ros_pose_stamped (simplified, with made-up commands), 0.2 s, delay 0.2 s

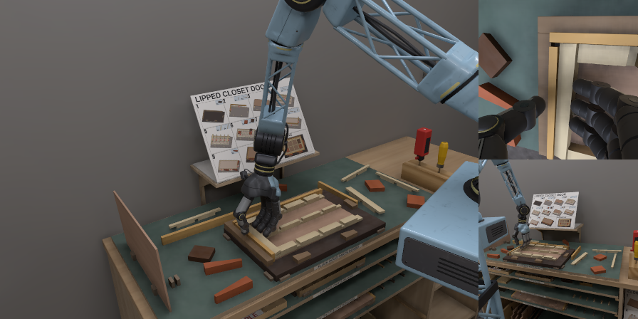R 667 59 939, 6 23 -97, -25 -94 -24, 34, tips 0 -30 176, 30 28 178, 0 28 178, -30 28 179. Base. Camera -25 807 1610, 65 -65 -40, -72 -69 -5
pose: {position: {x: 0.6674, y: 0.0589, z: 0.9394}, orientation: {x: -0.985, y: 0.126, z: -0.014, w: 0.118}}
gripper: {position: 0.0340}
thumb: {thumb_x: 0.0000, thumb_y: -0.0297, thumb_z: 0.1760}
index: {index_x: 0.0303, index_y: 0.0277, index_z: 0.1784}
middle: {middle_x: 0.0000, middle_y: 0.0276, middle_z: 0.1785}
ring: {ring_x: -0.0303, ring_y: 0.0276, ring_z: 0.1785}
base: {forward: 0.0000, left: 0.0000, turn_left: 0.000}

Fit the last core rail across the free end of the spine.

pose: {position: {x: 0.6666, y: 0.0542, z: 0.9421}, orientation: {x: -0.985, y: 0.127, z: -0.014, w: 0.118}}
gripper: {position: 0.0341}
thumb: {thumb_x: 0.0000, thumb_y: -0.0297, thumb_z: 0.1761}
index: {index_x: 0.0303, index_y: 0.0277, index_z: 0.1783}
middle: {middle_x: 0.0000, middle_y: 0.0280, middle_z: 0.1784}
ring: {ring_x: -0.0303, ring_y: 0.0275, ring_z: 0.1785}
base: {forward: 0.0001, left: 0.0000, turn_left: 0.000}
